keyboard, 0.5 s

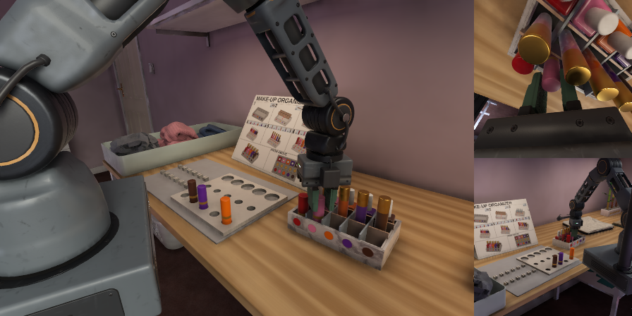R 167 270 460, 0 100 0, 100 0 0, 23. Base. Camera 358, -2 33 94, 100 5 0

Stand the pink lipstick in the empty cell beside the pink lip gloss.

> f8 x23
